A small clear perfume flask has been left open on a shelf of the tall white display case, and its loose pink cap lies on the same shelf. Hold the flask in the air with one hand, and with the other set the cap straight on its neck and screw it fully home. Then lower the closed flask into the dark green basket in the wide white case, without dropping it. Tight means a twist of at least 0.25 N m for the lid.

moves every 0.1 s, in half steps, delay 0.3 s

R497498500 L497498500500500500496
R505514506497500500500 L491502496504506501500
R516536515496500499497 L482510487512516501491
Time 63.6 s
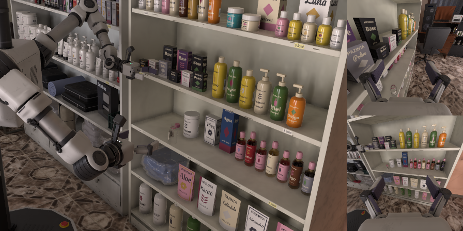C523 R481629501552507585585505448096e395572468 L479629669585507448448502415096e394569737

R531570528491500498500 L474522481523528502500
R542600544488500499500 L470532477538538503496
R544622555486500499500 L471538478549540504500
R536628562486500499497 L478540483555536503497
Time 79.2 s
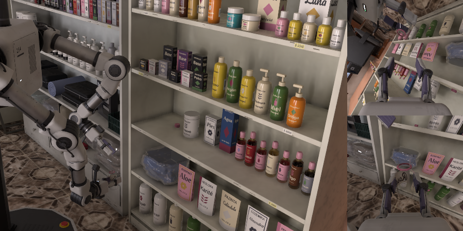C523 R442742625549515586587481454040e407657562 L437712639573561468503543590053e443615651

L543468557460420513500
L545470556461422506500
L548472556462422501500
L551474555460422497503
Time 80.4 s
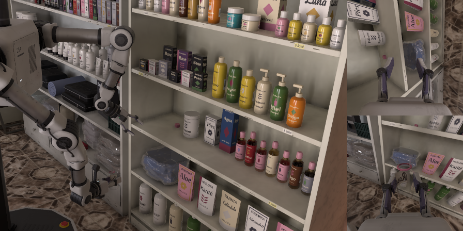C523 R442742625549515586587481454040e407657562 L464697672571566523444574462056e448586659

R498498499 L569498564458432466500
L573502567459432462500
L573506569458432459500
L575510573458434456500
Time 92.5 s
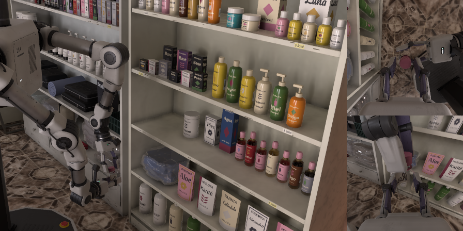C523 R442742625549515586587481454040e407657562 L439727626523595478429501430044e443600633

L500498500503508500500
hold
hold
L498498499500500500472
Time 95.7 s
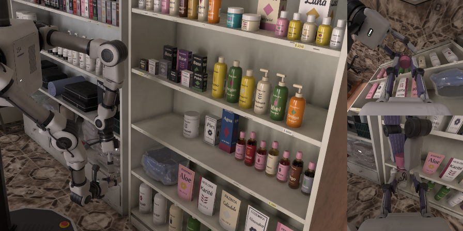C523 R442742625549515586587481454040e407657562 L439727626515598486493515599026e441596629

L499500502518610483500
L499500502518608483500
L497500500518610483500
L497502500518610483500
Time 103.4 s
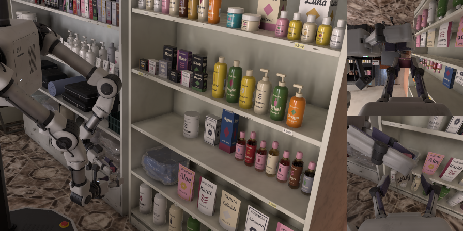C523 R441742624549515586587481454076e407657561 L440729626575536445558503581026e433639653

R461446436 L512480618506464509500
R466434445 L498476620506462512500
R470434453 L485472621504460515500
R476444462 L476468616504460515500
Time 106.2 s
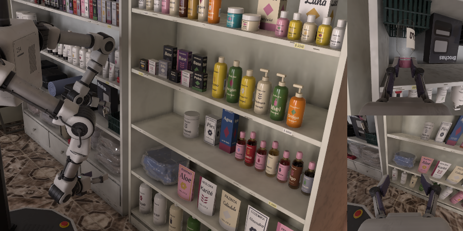C523 R428723601549515586587481454076e424640550 L413697750559538571423500564026e414609732

hold
L498498496
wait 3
L519498522
L541498545
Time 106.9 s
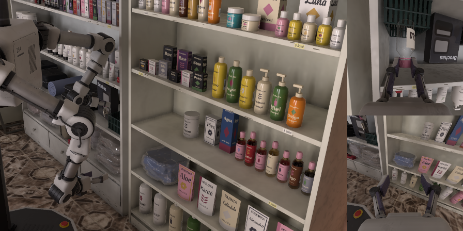C523 R428723601549515586587481454076e424640550 L413697750559538571423501564026e415609731

L561498568
L568502576499500502500
L573514577496500505500
L567532570494500508500
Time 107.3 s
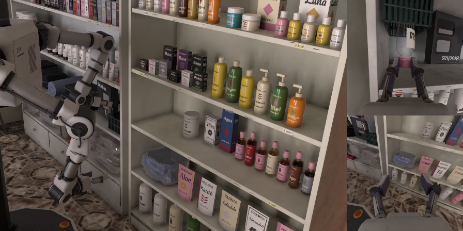C523 R428723601549515586587481454076e424640550 L417698754559537571423501564026e413607734

L555560556489500512500
L541584543484500515500
L527588528482498514500
L515578516486498512500
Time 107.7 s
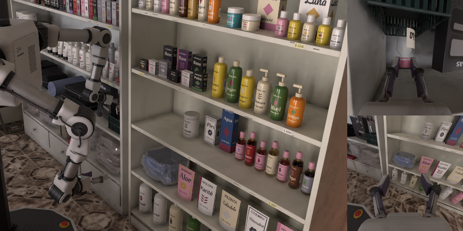C523 R428723601549515586587481454076e424640550 L431701769559540570423500564026e410602737

L505554506491498508500
L500534500
L498520496
L500514497
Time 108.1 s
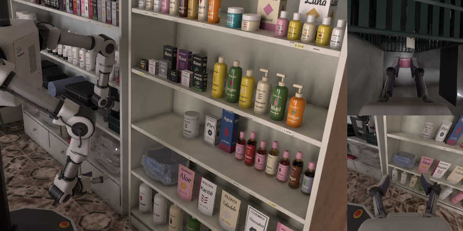C523 R428723601549516586587481454076e424640550 L437717777555551566423500564026e416612729

hold
hold
hold
L498500499500500500524
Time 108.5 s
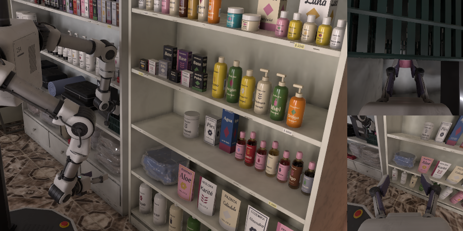C523 R428723601549515586587481454076e424640550 L438723777554553565423500564026e417618726

hold
hold
L498496499
hold
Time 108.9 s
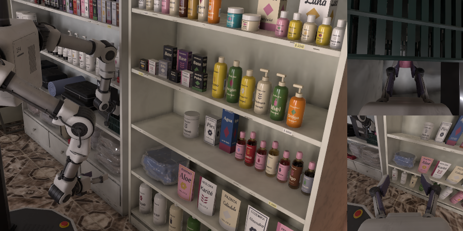C523 R428723601549515586587481454076e424640550 L438723777554553565423500564026e418618726

hold
L492490491
L483480480
L469466464
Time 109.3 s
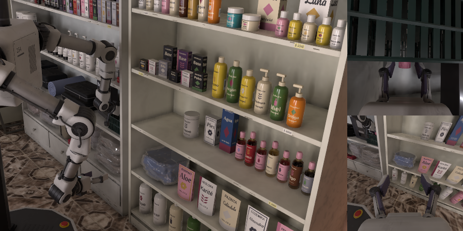C523 R428723601549515586587481454076e424640550 L438724777554553565423500564050e418618726

L455456449
L445452439500502500509
L442456434
L443464435501500498517
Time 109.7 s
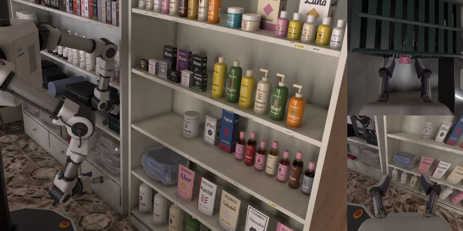C523 R428723601549515586587481454076e424640550 L435720773553553566423500563050e417614727

L448470439
L455476449501500498503
L466482462
L478490476
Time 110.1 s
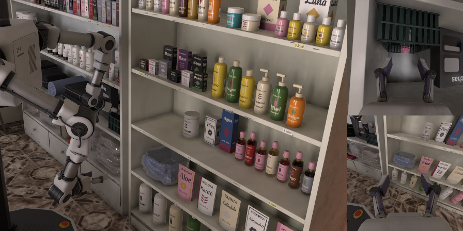C523 R428723601549515586587481454076e424640550 L425712761553554565423499564067e415607732

hold
hold
L498498499
hold
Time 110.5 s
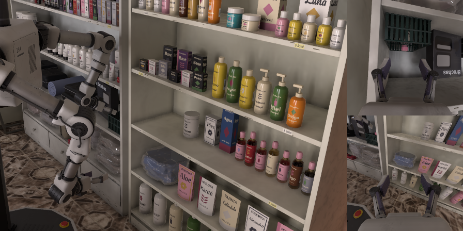C523 R428723601549515586587481454076e424640550 L418709753554553565423500564070e415607732

hold
hold
hold
hold
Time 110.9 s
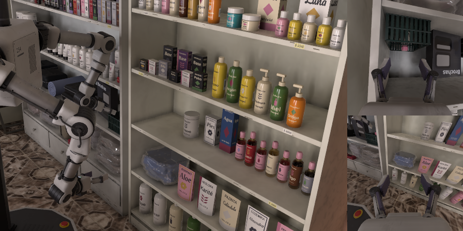C523 R428723601549515586587481454076e424640550 L418709752554553565423500564070e415608731

hold
hold
hold
hold
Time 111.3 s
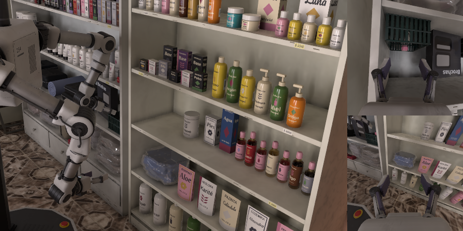C523 R428723601549515586587481454076e424640550 L418709752554553565423500564070e415608731

done
